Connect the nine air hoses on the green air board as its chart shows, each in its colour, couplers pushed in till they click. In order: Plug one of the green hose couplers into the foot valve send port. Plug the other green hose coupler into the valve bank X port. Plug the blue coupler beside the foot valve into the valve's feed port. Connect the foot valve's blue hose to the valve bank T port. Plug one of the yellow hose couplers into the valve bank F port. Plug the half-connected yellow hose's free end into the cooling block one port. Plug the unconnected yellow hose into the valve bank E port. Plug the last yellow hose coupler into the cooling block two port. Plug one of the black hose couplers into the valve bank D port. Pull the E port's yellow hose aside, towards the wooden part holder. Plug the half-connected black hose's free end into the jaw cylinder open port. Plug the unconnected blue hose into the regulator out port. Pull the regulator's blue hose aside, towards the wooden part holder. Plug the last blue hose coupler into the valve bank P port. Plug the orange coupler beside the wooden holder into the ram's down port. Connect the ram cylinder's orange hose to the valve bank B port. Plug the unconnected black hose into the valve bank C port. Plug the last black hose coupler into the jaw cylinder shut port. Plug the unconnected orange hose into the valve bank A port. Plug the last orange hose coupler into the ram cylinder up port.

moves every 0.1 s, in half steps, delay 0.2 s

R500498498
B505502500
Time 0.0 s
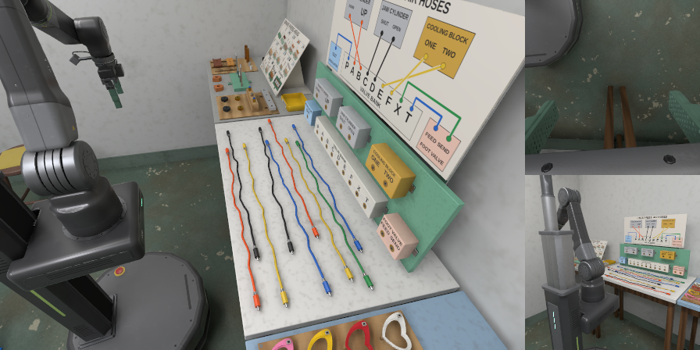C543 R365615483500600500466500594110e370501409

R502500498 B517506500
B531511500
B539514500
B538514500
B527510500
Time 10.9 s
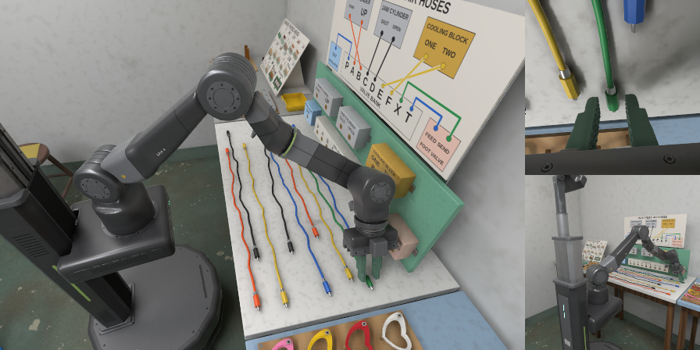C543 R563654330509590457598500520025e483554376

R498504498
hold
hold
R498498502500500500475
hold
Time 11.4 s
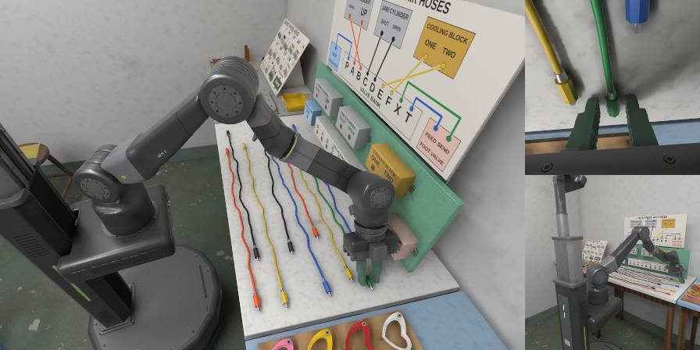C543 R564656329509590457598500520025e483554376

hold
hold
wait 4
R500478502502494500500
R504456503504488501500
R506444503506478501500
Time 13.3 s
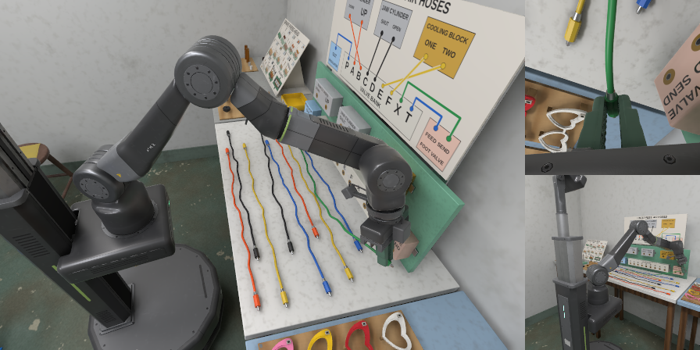C543 R569635333523595479568500573012e475544373

R492492521495464491500
R487502518494464489500
R488510512494464489500
R487516506496464489500
R487520504498464489500
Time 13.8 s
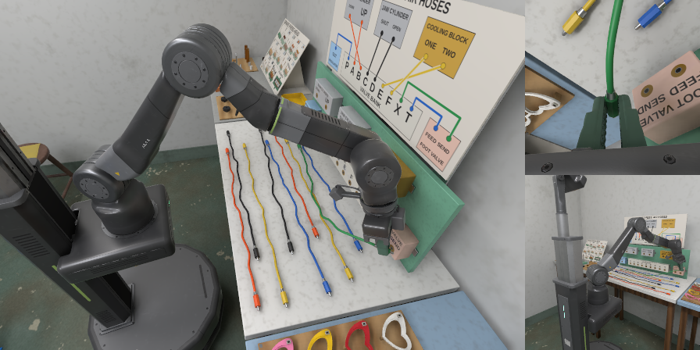C543 R568634338534593485540500592012e469538374

R487522504499464492500
R487520504499464496500
R487514506498462498500
R484510507500462498500
R492506509500464498500
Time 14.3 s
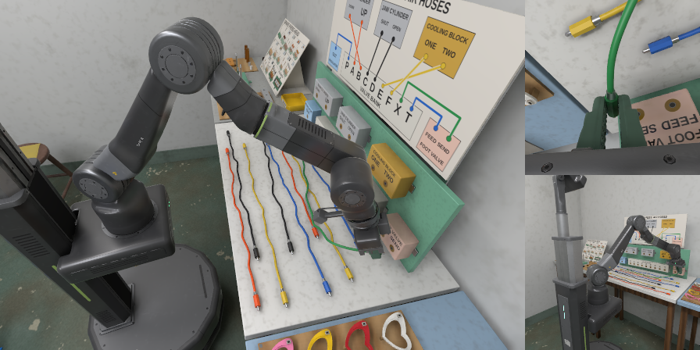C543 R566639339544590497507500600012e467537370

R504506511500470500500
R518508513500480502500
R528508513500488502500
R521504508
hold
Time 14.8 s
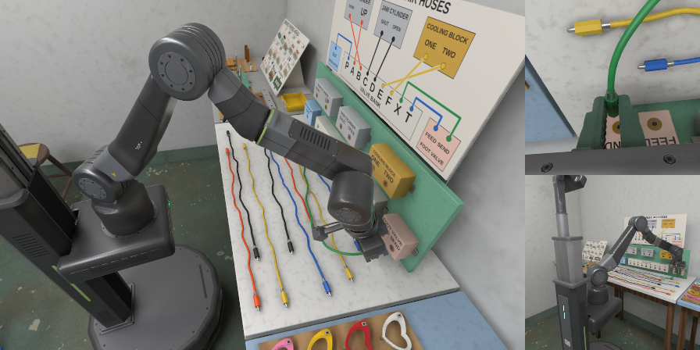C543 R567642341543590509481500598012e470540368

R498496502500500498500
hold
hold
R498498500
hold
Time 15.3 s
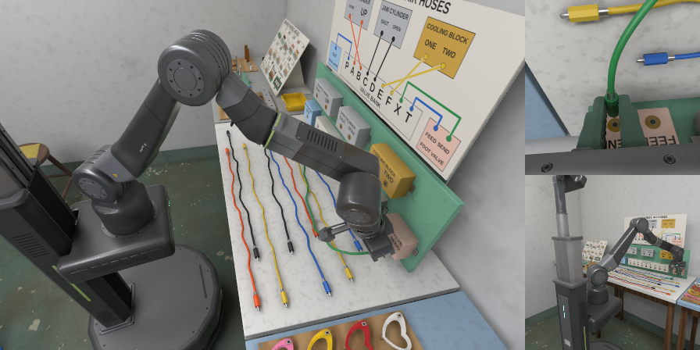C543 R569643342543590509479500598012e471541368

hold
hold
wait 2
R504496503500496500500
R508496503500494500500
R510498502500494500500
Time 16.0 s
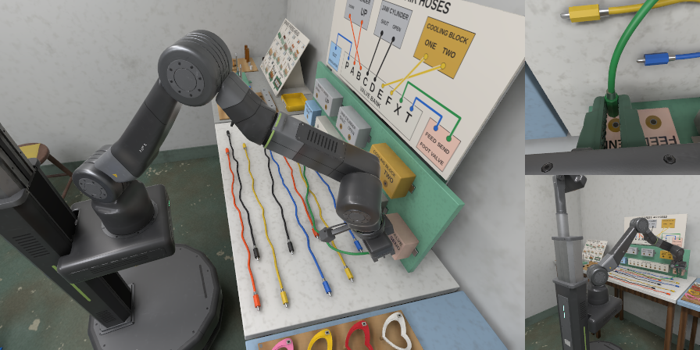C543 R570642342543590510478500598012e471541368

R508498503498494500500
R508498503
R510496504500500500500
R510498504
R510498504
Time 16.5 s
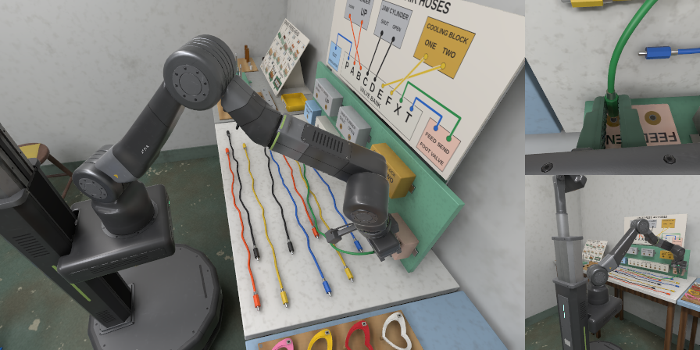C543 R573642342542590511475500597012e473543368

R510496504
R511496504
R511496504
R515496505
R517496505
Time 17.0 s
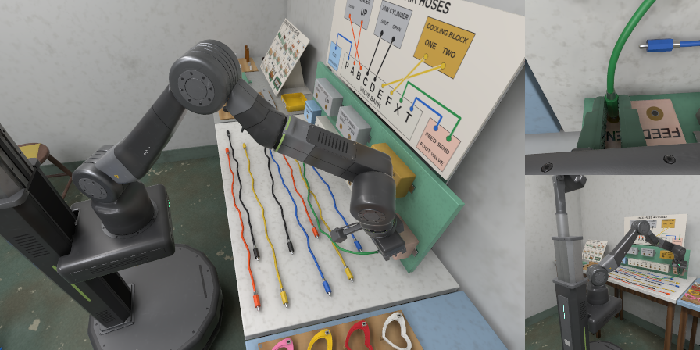C543 R575643343541591511475500597012e475545368

R519496505
R523496506
R521496506
R525496506
R500498502499500496500
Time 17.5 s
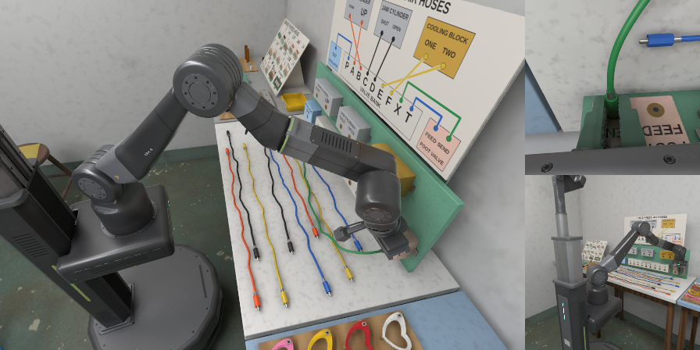C543 R576643343539591511475499597012e476547368

hold
hold
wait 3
R498498502500500500500
hold
hold
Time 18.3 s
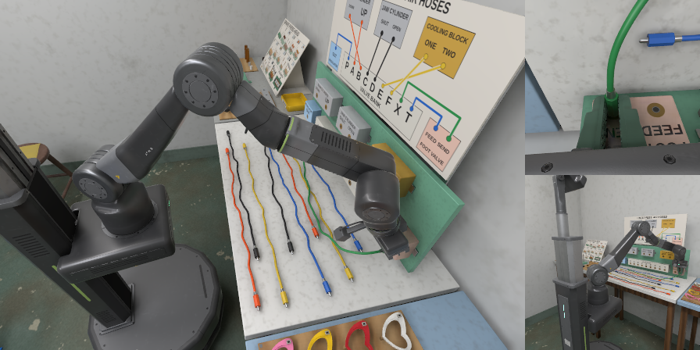C543 R576643343541591511475500597012e476546368

hold
R498498502500500500513
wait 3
R494488501500498498500
R488470500501496496500
R476456512501490496500
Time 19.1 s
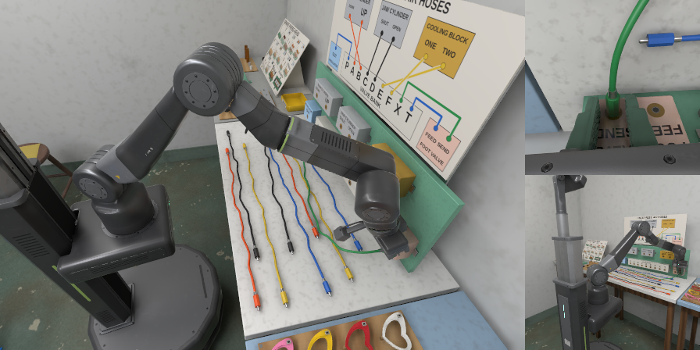C543 R576642343541591511475500597025e475545368

R460458544500478498500
R452470575498470498500
R453490593498468500500
R456506600500470500500
R459514605500470500500
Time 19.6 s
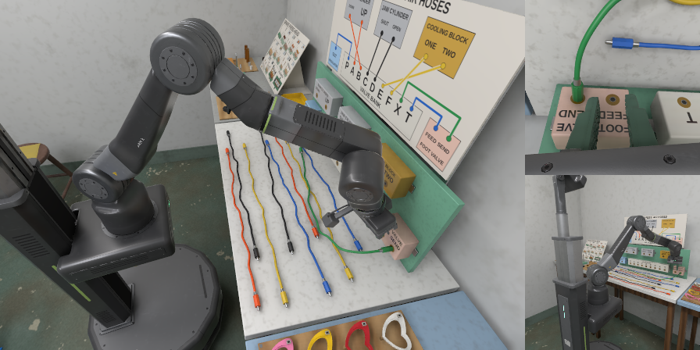C543 R566634357540590519456501590025e466536373

R461512605500470500500
R463508605500470500500
R464504603500468500500
R465500606500466500500
R465498606500464500500
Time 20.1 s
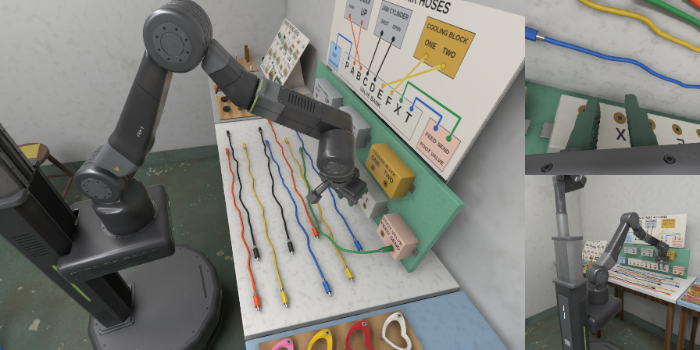C543 R556637385533590529432502574025e461531384

R465494606500464500500
R465492606500464500500
R465492606502464500500
R466496604502464500500
R466498604500464500500
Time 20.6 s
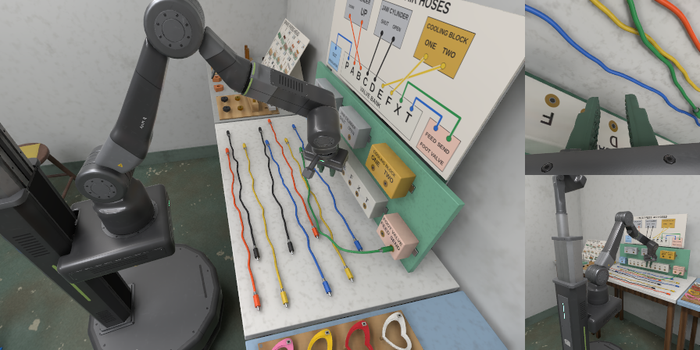C543 R547637414522590538412502547025e458529394

R466502604500466500500
R466506604500466500500
R469512598500468500500
R472520589500470500500
R479526573502474500500
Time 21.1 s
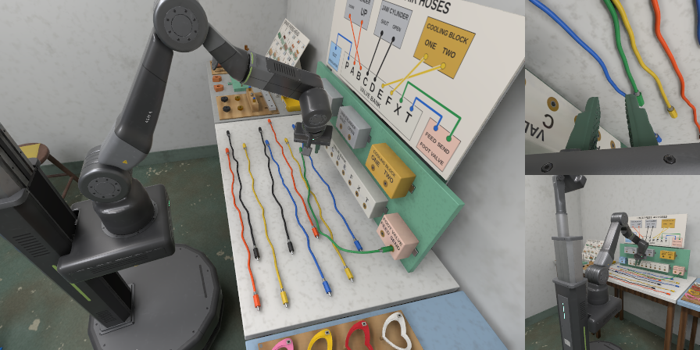C543 R539638442509590542401502517025e458531406

R487528551502482500500
R493524529500490498500
R496512511500496498500
hold
hold
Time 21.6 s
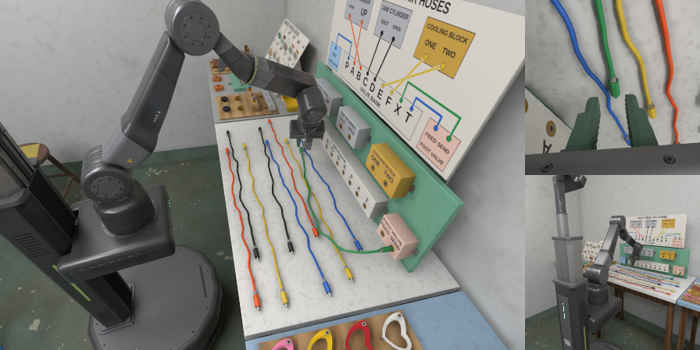C543 R536644454503590543400502502025e461535412

hold
hold
R500498498
hold
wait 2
R497516491500494502496
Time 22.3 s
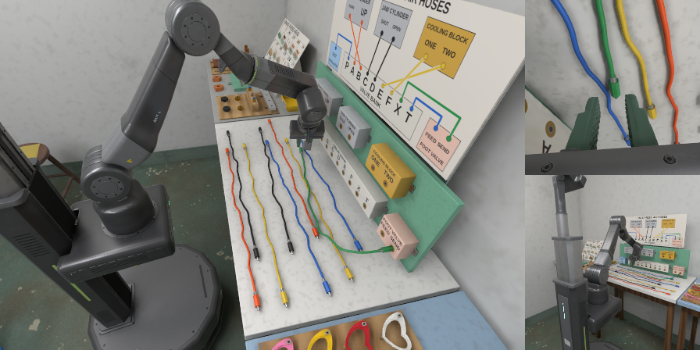C543 R536644454503590544400502502025e461535412

R497532485500490502500
R496536489500490502500
R496530499
R497524506
R497516508
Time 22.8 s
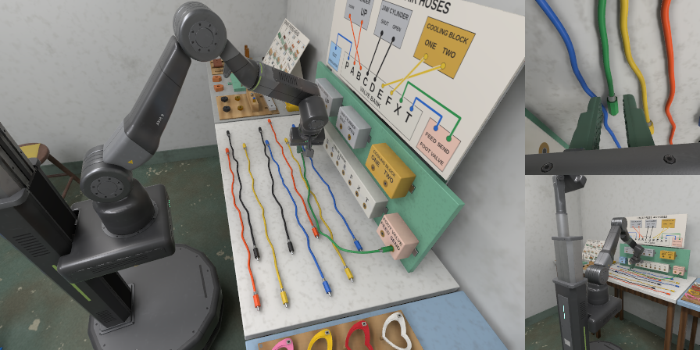C543 R535652452499590543400501496021e465539413

R497512506
R499510504
R499506504
R498502502500498500515
R498500500
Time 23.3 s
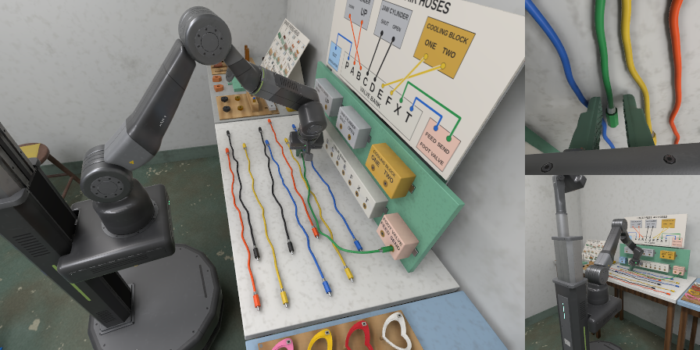C543 R535655454499590543400501496021e466541414

hold
hold
hold
hold
R498498500500500500485
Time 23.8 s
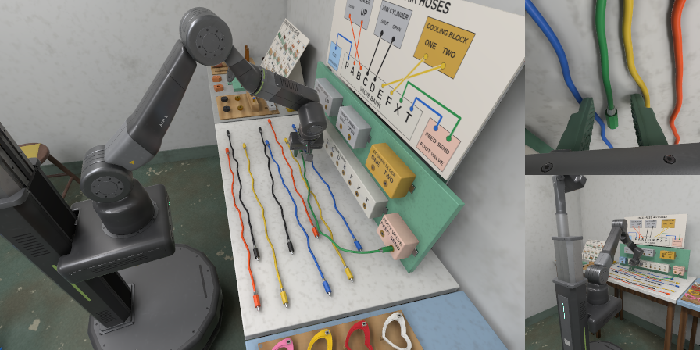C543 R535656454498590543400501495036e467541414

hold
hold
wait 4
R499500508
R497500516
R497498518
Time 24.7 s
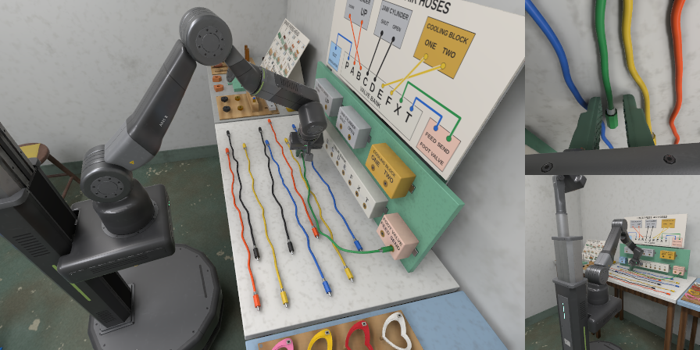C543 R535656454498590543400501495021e467541415

R499498518
R499500518
R497500518
hold
hold
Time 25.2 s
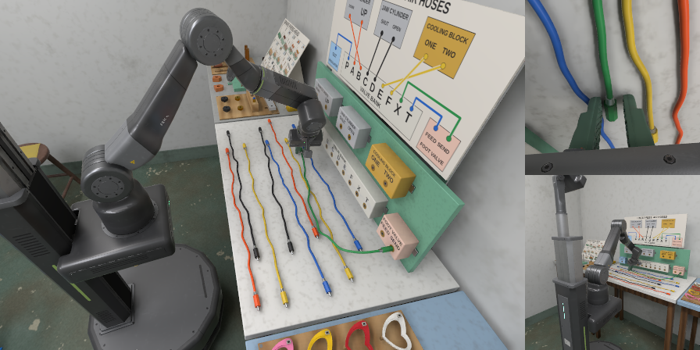C543 R535656459498590543400501495021e466542417

hold
R500498500502500500479
hold
hold
hold
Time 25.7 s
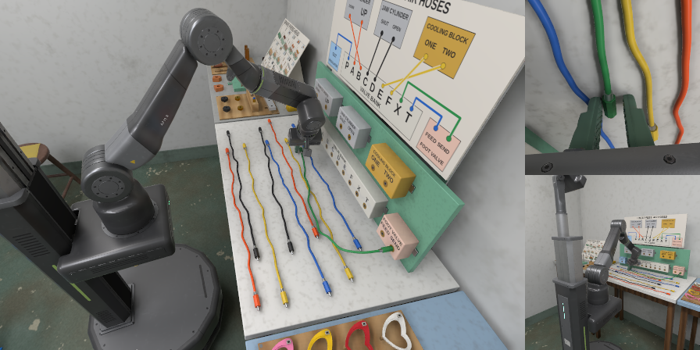C543 R535656460498590544400500495019e466542417

hold
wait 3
R498476500498504500500
R500452500496510499500
R500426500494518499500
R503412496492528501500
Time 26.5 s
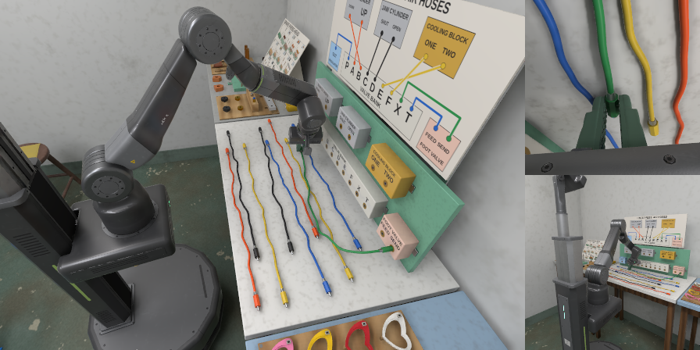C543 R535651460500590543400501499012e464540417

R506406489492534501500
R508408479494536501500
R509412463496536501500
R512414445498536500500
R514420431502532498500
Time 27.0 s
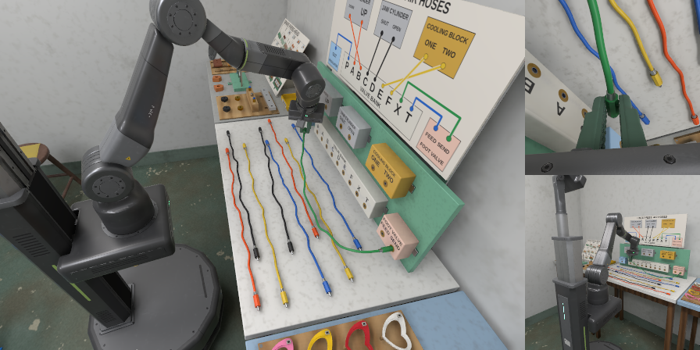C543 R537627456511593535404500529012e451529412

R514424423504530499500
R515432417504528499500
R518438412502524498500
R518444408502522498500
R519450406502522498500
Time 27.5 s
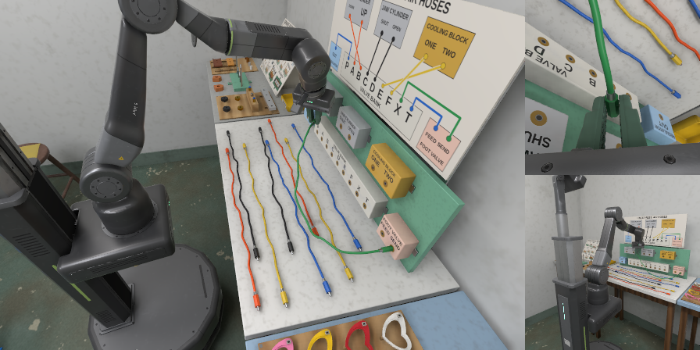C543 R542608435522592534416500554012e443521401

R519460402500522498500
R522472400500522500500
R522492398500524500500
R524516401500528500500
R520544410500530500500
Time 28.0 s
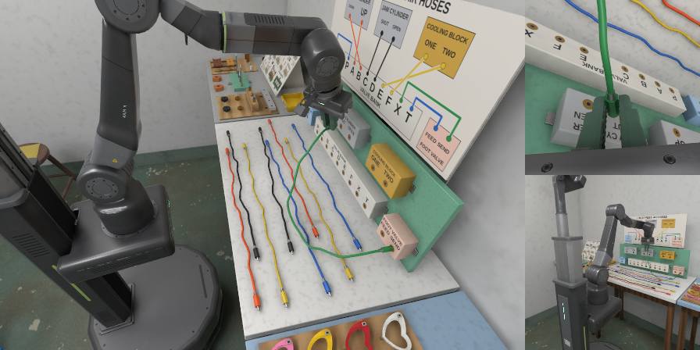C543 R548599408529591530429500570012e441519392

R518566422498532498500
R513584437498534498500
R510592453500534500500
R506598468500534498500
R503602480501534496500
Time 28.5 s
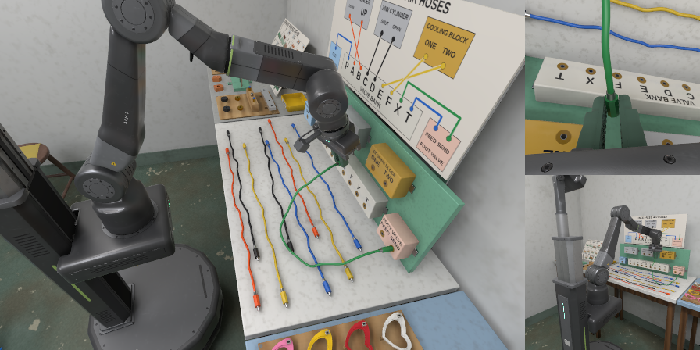C543 R553618388537591520453499588012e449523387

R507594495499532496500
R515580505500528498500
R525554510500518498500
R527530509500508498500
R517510505
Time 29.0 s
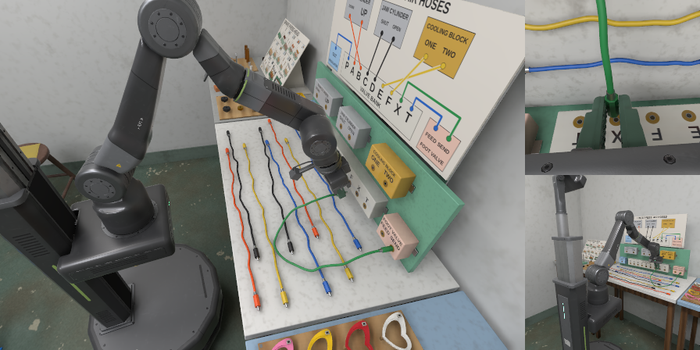C543 R557641387542590510478500598012e460530390

hold
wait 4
R498498502
hold
hold
hold
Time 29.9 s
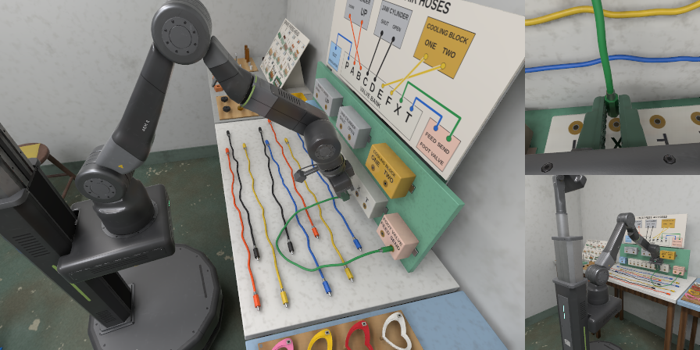C543 R559642388543590509479500598012e462532391

R500498502
R506498503
R510498504
R510496504
R508496503
R508498503
R510498502
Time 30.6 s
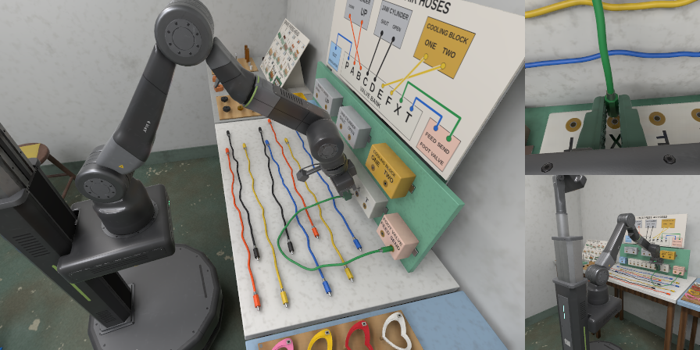C543 R562642388543590509479500598012e463533391

R510498502
R510498502
R510498504
R511498504
R513498504
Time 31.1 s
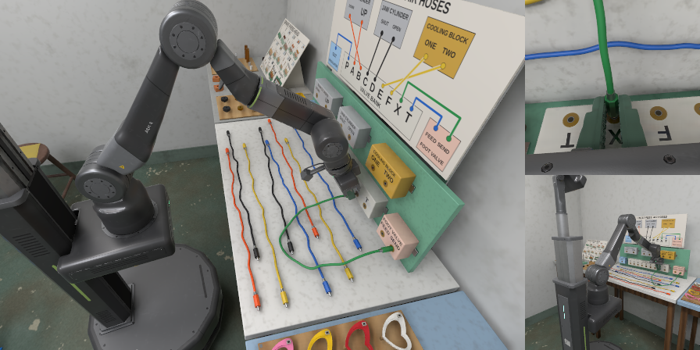C543 R564642389543590509479500598012e465534392

R517498505
R519498505
R523498506
R519498505
R525498506
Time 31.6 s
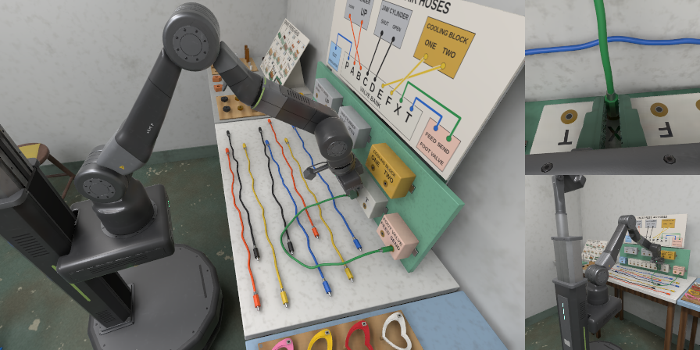C543 R566642389541591509479500598012e467536392

R502500500500500498500
R500498500
R500498502501500496500
hold
hold
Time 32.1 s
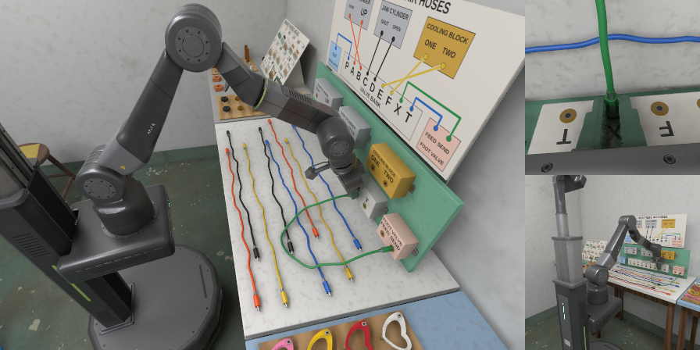C543 R566642389541591509479500598012e466536392

hold
R498498500500500500500
hold
hold
hold
R498498500500500500513
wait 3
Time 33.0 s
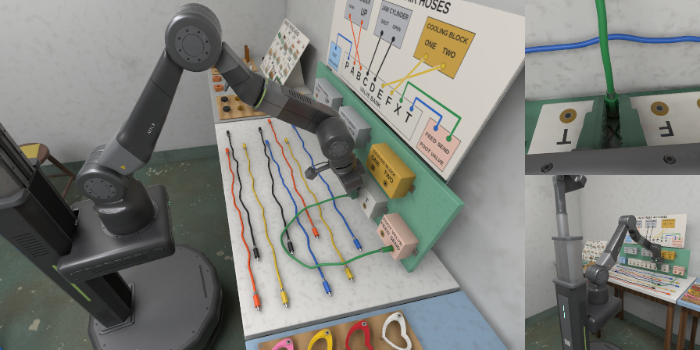C543 R566642389541591509479500598020e466536392

R498496502
R492482501501502496500
R486462498501506494500
R481456493501516496500
R482464489500526500500
